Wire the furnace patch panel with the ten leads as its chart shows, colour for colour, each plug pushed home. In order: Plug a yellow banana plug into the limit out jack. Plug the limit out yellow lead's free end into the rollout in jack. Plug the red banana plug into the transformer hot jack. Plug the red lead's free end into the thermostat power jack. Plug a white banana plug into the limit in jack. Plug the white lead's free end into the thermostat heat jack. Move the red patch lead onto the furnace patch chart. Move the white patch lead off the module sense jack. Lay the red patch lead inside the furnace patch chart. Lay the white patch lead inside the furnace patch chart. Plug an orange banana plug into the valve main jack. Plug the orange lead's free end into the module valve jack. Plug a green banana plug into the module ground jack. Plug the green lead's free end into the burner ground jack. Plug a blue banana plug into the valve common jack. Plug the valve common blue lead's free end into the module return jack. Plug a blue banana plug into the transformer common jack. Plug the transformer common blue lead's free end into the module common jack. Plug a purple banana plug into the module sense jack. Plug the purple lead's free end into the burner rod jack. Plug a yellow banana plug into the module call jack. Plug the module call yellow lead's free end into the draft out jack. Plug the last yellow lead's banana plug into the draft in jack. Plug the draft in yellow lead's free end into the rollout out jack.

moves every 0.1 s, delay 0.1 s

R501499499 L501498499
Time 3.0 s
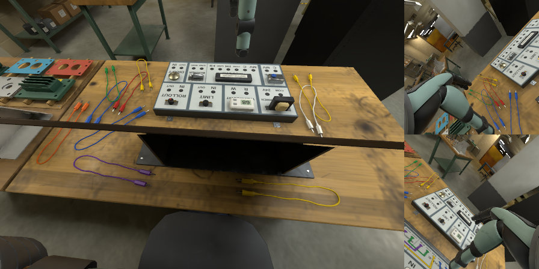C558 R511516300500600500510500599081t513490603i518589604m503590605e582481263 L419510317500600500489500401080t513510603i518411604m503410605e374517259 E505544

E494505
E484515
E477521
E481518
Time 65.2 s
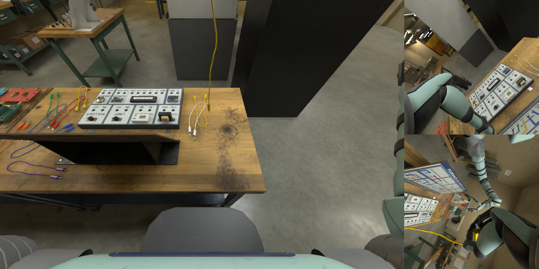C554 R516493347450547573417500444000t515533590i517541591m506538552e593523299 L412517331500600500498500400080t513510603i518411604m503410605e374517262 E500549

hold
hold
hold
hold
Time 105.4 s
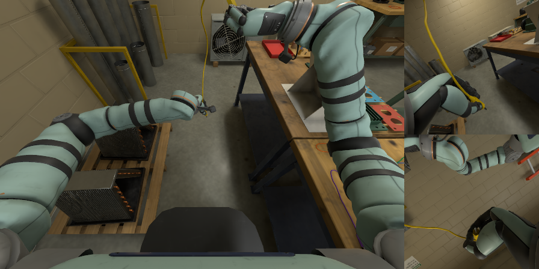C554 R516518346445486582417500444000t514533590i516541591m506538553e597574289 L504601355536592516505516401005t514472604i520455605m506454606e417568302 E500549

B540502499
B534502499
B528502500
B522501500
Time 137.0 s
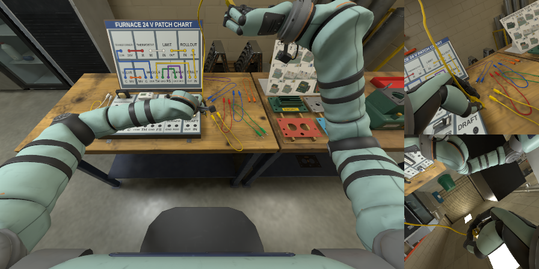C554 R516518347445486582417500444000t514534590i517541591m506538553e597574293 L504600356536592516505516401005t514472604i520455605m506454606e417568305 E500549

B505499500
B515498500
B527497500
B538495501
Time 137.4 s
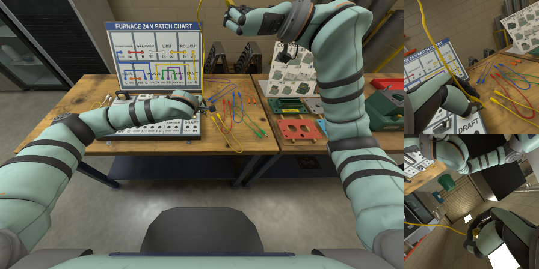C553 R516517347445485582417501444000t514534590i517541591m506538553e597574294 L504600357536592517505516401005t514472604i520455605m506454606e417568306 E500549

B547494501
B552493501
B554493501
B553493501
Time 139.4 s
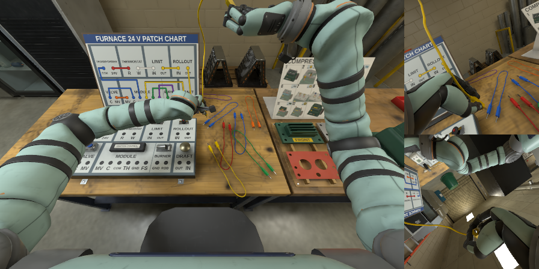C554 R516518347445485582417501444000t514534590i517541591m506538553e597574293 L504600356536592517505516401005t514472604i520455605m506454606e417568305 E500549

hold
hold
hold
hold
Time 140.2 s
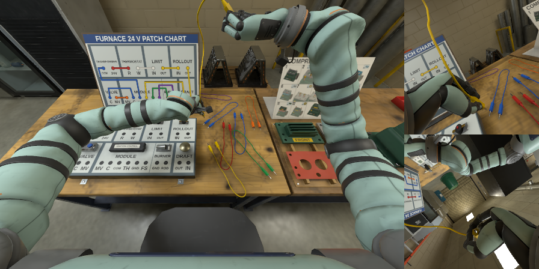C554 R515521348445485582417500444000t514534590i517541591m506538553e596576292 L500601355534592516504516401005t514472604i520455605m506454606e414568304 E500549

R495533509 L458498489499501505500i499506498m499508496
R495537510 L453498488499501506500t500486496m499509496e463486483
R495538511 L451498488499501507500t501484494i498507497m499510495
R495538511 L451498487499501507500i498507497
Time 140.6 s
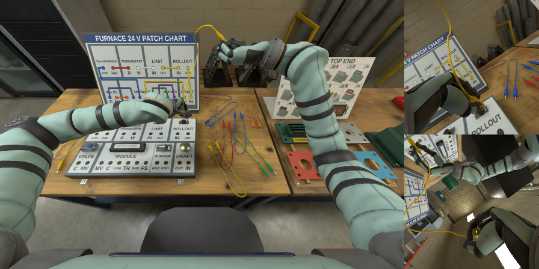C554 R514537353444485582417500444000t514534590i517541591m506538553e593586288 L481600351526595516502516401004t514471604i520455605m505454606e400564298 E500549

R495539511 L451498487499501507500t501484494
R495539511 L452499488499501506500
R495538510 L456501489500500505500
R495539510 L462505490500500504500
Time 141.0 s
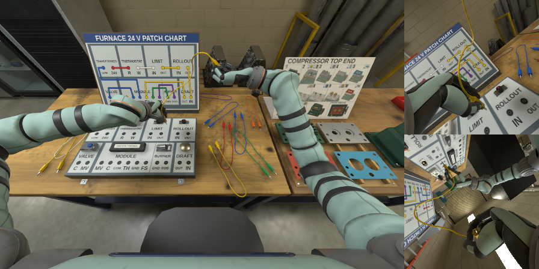C554 R512555358444485582417500444000t514534590i517541591m506538553e586596283 L459600346518597515499516401004t514471604i520455605m505454606e384557287 E500549

R496539511 L471512492499500503500
R496538511 L481517495499500502500
R497534510499501500500 L490520497t500487496i499506498m499509496e497505494
R498529508 L497520498t499489496i499505498m500508496
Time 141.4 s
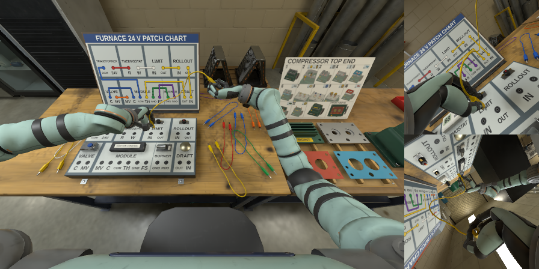C554 R510572364444485582417500444000t514534590i517541591m506538553e579604279 L447607344514598514498515401004t514471604i520455605m505454606e377555277 E500549

R499521506 L500514499
R499512503 L500508499
L501503498m499507496
R501499499
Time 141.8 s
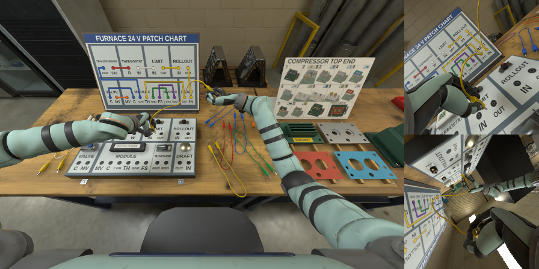C554 R509581366445485582417500444000t514534590i517541591m506538553e575606278 L447613344514598514498515401005t514472604i520455605m506455606e377558277 E500549

hold
hold
hold
hold
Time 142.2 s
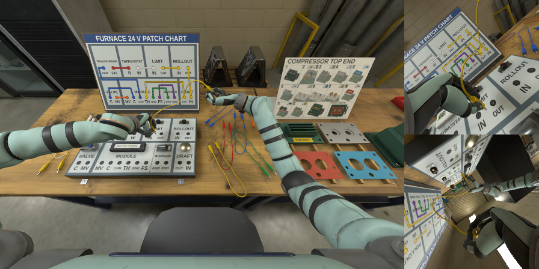C554 R509581366445486582417500444000t514534590i517541591m506538553e575606278 L447613343514598514498515401004t514472604i520455605m506454606e377559277 E500549

R502498499 L501498500
hold
hold
hold
L506500501
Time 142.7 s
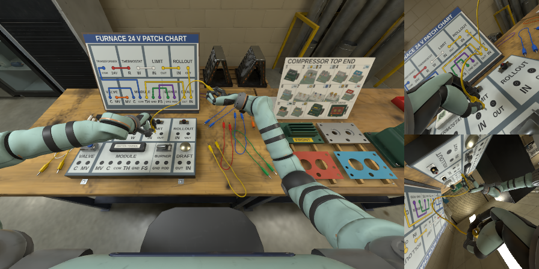C554 R509581366445486582417500444000t514534590i517541591m506538553e575606278 L447613344514598514498515401004t514472604i520455605m506454606e377559277 E500549

L512501502500500501500
R501499500 L513501503
L512502503499500501500
L507504503
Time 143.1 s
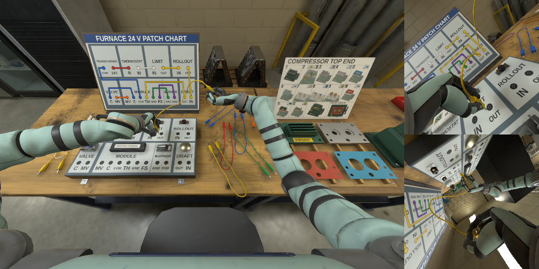C554 R509581367445486582417500444000t514534590i517541591m506538553e575606278 L451614345513598514498515401004t514472604i520455605m506454606e380561280 E500549

R501498498 L501506504
L498506504
L498505503
L499504502
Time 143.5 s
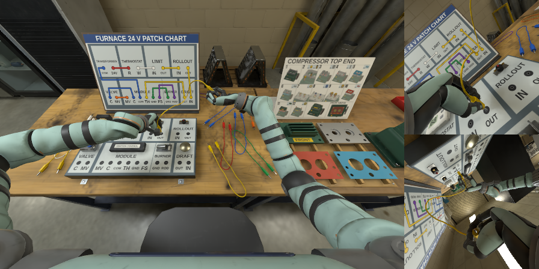C554 R509581366445486582417500444000t514534590i517541591m506538553e575606278 L452617347513598513498513401004t514472604i520455605m506454606e382563282 E500549

L500503501
L500504500
L500504499
L501502498
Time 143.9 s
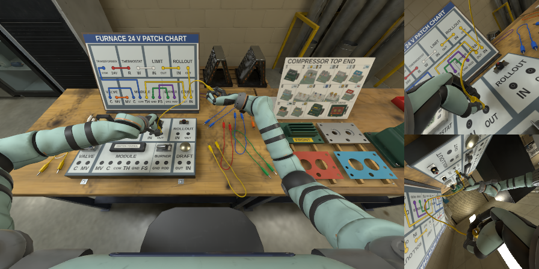C554 R509581366445486582417500444000t514534590i517541591m506538553e575606278 L452620348513598513498514401004t514472604i520455605m506454606e382565282 E500549

Lt500487496i498506498m499508496
Lt501485495i498507497m499509496
Lt501483494m499510495
L500501499
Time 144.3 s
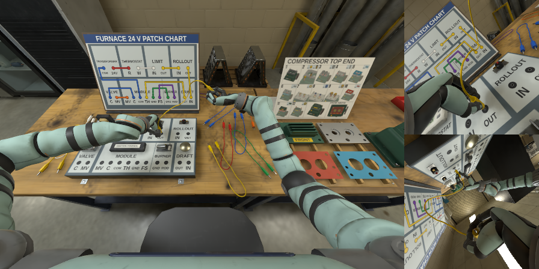C554 R509581367445486582417500444000t514534590i517541591m506538553e575606278 L452620348513598514498514401004t514471604i520455605m506454606e382565282 E500549

L500503499
L501506498
L501508498
L500508499
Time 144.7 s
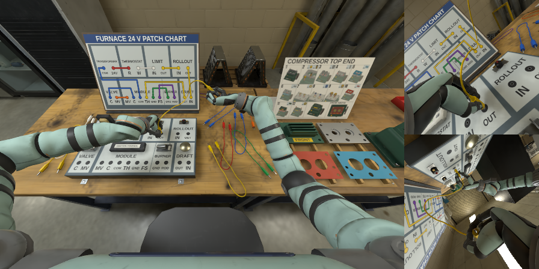C554 R509581367445486582417500444000t514534590i517541591m506538553e575606278 L452622348513598513498514401004t514471604i520455605m506454606e382566282 E500549

L500510498
L500512498
L500509499500500500500
hold
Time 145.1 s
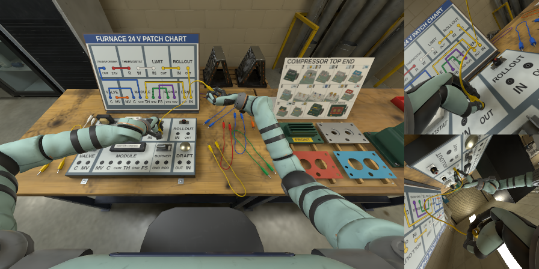C554 R509581367445486582417500444000t514534590i517541591m506538553e575606279 L451624348513598514498514401004t514471604i520455605m506454606e382568282 E500549

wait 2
L500505499
L500503499t500488496i498505498m499508497
Lt500496499i499502499m500503499
Lt500501500i500499500m500499500
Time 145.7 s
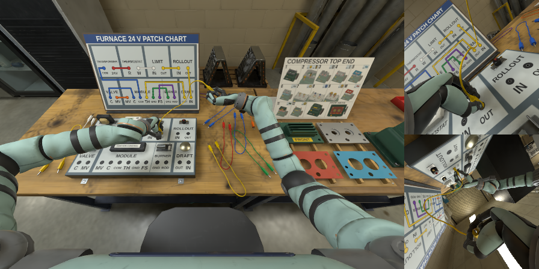C554 R509581367445486582417500444000t514534590i517541591m506538553e575606279 L451624348513598514498515401004t514471604i520455605m506454606e382568282 E500549

Lt500501500
Lt500502500i500498500m500498500
Lt500502500i500498500m500497500
Lt500505500i500493500m500492500
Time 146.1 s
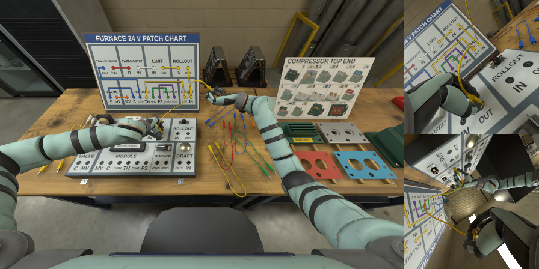C554 R509581367445486582417500444000t514534590i517541591m506538553e575606278 L452625348513598514498514401008t514473604i520452605m506452606e383568281 E500549

Lt499512500i501486500m500484499
L501498499t499512500i500486500
Lt499507500
hold
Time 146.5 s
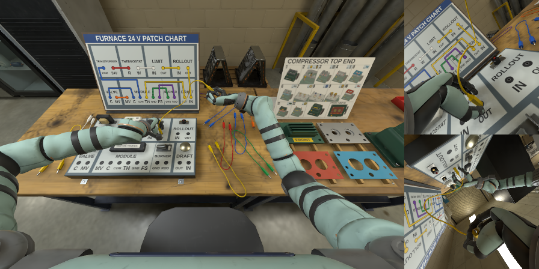C554 R509581366445486582417500444000t514534590i517541591m506538553e575606278 L452625348513598514498514401030t513483604i521441605m506439605e383568281 E500549

Lm499500500
hold
hold
hold
L500495498
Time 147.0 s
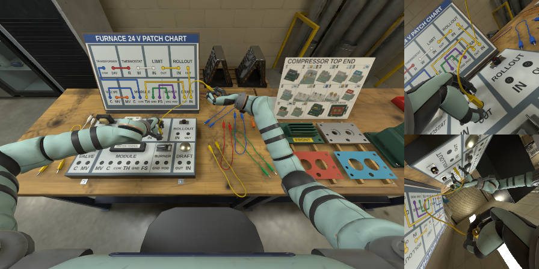C554 R509581366445486582417500444000t514534590i517541591m506538553e575606278 L452625348513598514498514401036t513485604i520436605m505437605e383568281 E500549

L500489498
L500481498e498486503
L501473498500500499500t500503500i500497500m500497500
L503466499499500498500
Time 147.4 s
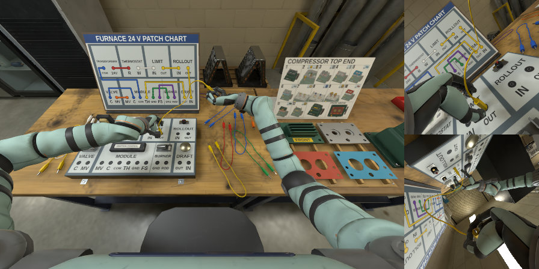C554 R509581367445486582417500444000t514534590i517541591m506538553e575606278 L452619347513598514498514401036t513485604i520436605m505437605e382565281 E500549

L506461501499500497500
L510458503499500494500
L514457505498500492500
L517455506498500491500
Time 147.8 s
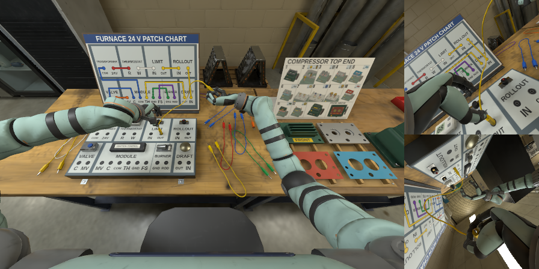C554 R509581367445486582417500444000t514534590i517541591m506538553e575606278 L455602348520597512499512401041t513488604i520434605m505434605e381556283 E500549

L518455507498500490500
L519455507498500490500
L520456507498500490500
L522460508497500489500
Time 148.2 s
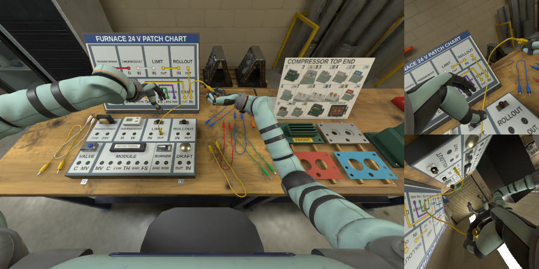C554 R509581367445486582417500444000t514534590i517541591m506538553e575606278 L463582352534594509501509400041t513488604i520434605m505434605e383549287 E500549

L525466509497500488500
L531477512498500488500
L537487514498500487500
L541495516498500486500e525511521
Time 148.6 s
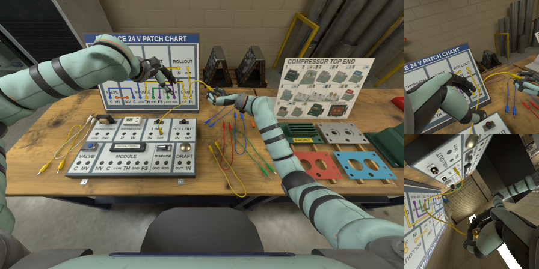C554 R509581367445486582417500444000t514534590i517541591m506538553e575606278 L477570357550586504502504400041t513488604i520434605m505434605e389545293 E500549

L542500516498500486500
L539502515498500487500
L534501513498499489500
L523501508499499492500
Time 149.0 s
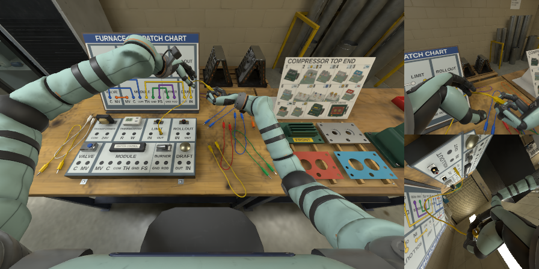C554 R509581366445486582417500444000t514534590i517541591m506538553e575606278 L495570363566575500502498400041t513488604i520434605m505434605e401550302 E500549

L514501504500500495500
L506500501
hold
hold
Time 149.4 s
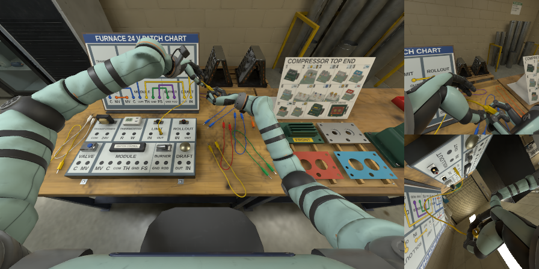C554 R509581366445486582417500444000t514534590i517541591m506538553e575606278 L500570365571570499502497400041t513488604i520434605m505434605e407554304 E500549

hold
hold
hold
L500499498
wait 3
L505504498t500498500
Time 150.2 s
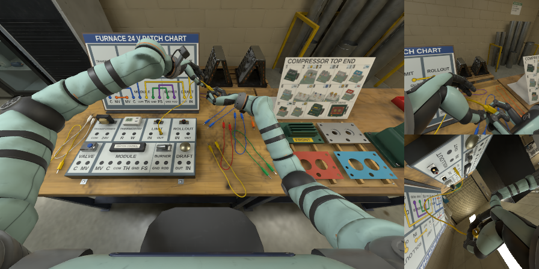C554 R509581366445486582417500444000t514534590i517541591m506538553e575606278 L500570365571570499502497400041t513488604i520434605m505434605e407554304 E500549

L510509497500500499500t500494500i499503500m500502500
L515512496t500497500i500502500
L516513495t500495500i500505500m500504500
L512510496i500505500m500504500
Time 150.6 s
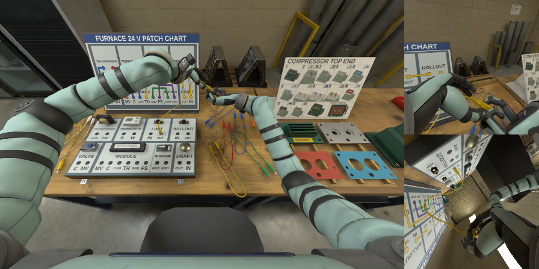C554 R509581366445486582417500444000t514534590i517541591m506538553e575606278 L505575364571570499502497400036t513484604i520435605m505435605e409557305 E500549

L508506497t500501500i500501500m500502500
L505503497500499500500t500494499i499502500m500502500
Lt500499500i500502500
L502502498t501496500i500505500m500504500
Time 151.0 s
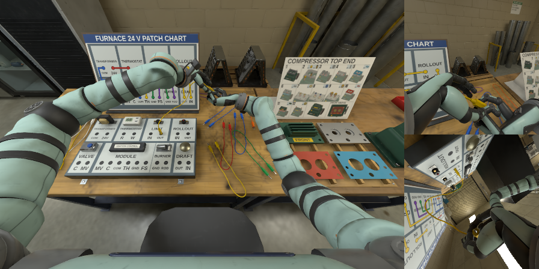C554 R510582366445485582417500444000t514534590i517541591m505537551e575606277 L508577363572570499502497400032t512483604i520439605m505439605e411559306 E500549

Li500505500
Li500505500m500504500
Lt501496500i500505500m500504500
Li500505500m500504500
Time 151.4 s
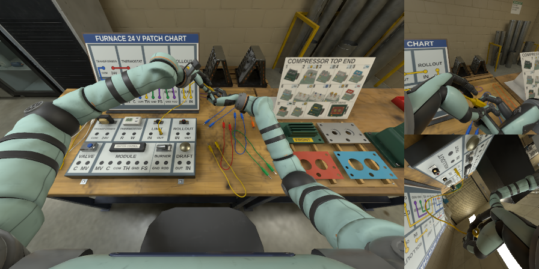C554 R510582366445485582417500444000t514534590i517541591m505537551e575606277 L508577363572570499502496400026t512483604i520445605m505443605e411559306 E500549

Lt501496500i500505500m500504500
Lt501498500i500505500m500504500
Lt501500500i500505500m500504500
Li500505500m500504500
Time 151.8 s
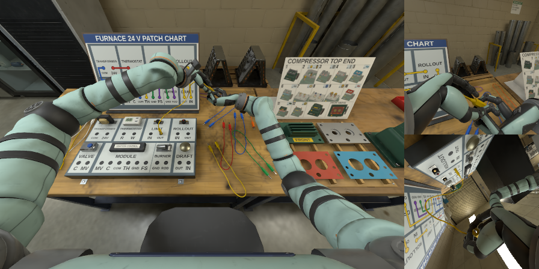C554 R510582366445485582417500444000t514534590i517541591m505537551e575606277 L508577363572570499502496400021t512482604i520450605m505447605e411559306 E500549

Li500505500m500504500
Li500506500m500504501
Lm500504500
Ri500495496 Lm500505500
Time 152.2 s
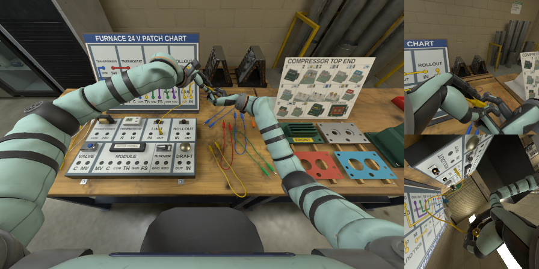C554 R510582366445485582417500444000t514534590i517541591m505537551e575606277 L508577363572570499502496400017t512483604i520456606m505452606e411559306 E500549

hold
Lt501493500i499504499m500502499
Lt501487498i498506498m500504497
Lt502481496i498508497m500506496
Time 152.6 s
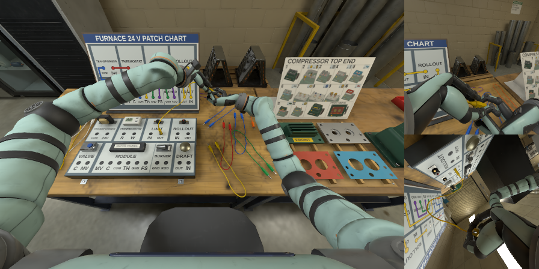C554 R510582366445485582417500444000t514534590i518541591m505537551e575606277 L508577363572570499502496400013t512483604i520460605m505455605e411559306 E500549

Li498506497
Lt502481495i498506497m499507497
Lt502482496m499507498
hold
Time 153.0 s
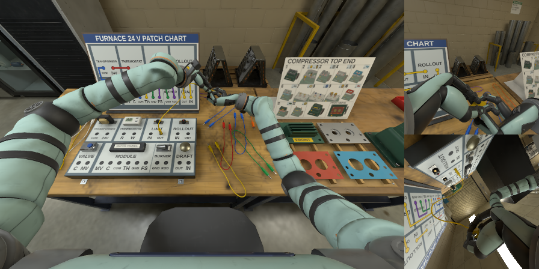C554 R510582367445485582417500444000t514534590i518541591m505536551e575606278 L508577363572570499502496400005t512478604i518465603m505457604e411559306 E500549

Lm500507497
Lt502483496m500508496
hold
Lm499509496
